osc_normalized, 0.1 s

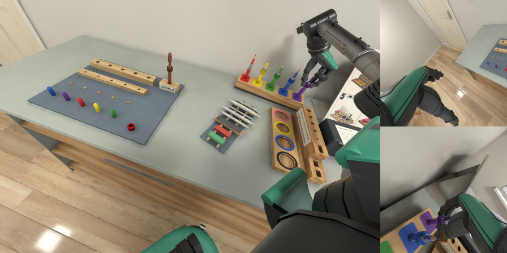R 342 -771 918, -12 7 -99, -55 -83 0, 14, tips 15 31 124, 24 59 125, 6 62 126, -10 41 57, -21 41 52. L 485 288 1289, 0 0 -100, -95 -30 0, 96, tips 15 12 123, 21 -106 124, 4 -106 125, -13 -107 122, -28 -104 102. Base. Head -32 39. Camera 164 -46 1211, 50 -42 -76, -52 -84 12

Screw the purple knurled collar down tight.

[0.003, -0.001, -0.001, -0.001, -0.002, 0.041, 1.00, -0.003, -0.022, 0.007, 0.000, 0.013, 0.007, 0.000, 0.016, 0.006, 0.000, 0.000, 0.000, -0.003, 0.008, -0.007, 0.000, 0.000, 0.000, 0.000, 0.000, 0.000, -1.00, 0.000, 0.000, 0.000, 0.000, 0.000, 0.000, 0.000, 0.000, 0.000, 0.000, 0.000, 0.000, 0.000, 0.000, 0.000, 0.000, 0.000, 0.000, 0.000, 0.000]
